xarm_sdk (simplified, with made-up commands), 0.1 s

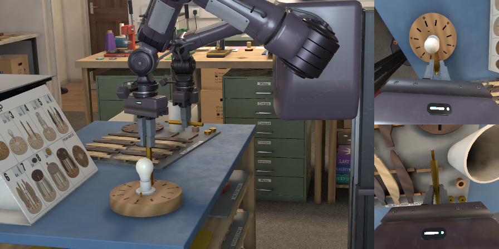R 434 -612 55, 0 0 -100, -33 -94 0, 14. L 460 -6 155, 0 0 -100, 85 -53 0, 13. Base. Camera 171 1512 574, 12 -96 -24, -99 -11 -4
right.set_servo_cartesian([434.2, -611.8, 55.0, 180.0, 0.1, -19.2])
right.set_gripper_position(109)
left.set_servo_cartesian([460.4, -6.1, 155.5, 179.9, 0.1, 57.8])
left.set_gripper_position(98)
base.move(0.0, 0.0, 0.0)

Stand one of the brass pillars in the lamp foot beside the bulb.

right.set_servo_cartesian([434.1, -612.0, 55.5, 180.0, 0.1, -19.2])
right.set_gripper_position(1)
left.set_servo_cartesian([459.6, -7.1, 153.8, 179.8, 0.0, 29.3])
left.set_gripper_position(0)
base.move(0.0, -0.2, 0.0)
